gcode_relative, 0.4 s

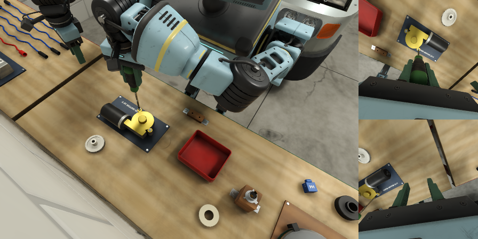R 471 -313 1025, 0 -1 -100, -26 -96 1, 46. L 460 -69 1054, 0 0 -100, 28 -96 0, 29. Base. Camera 727 269 1494, -45 -28 -85, -57 82 3

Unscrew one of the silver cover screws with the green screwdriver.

T2 G91 G1 X0.3 Y0.6 Z0.0 A0.2 B-0.3 C-43.8 S0.4
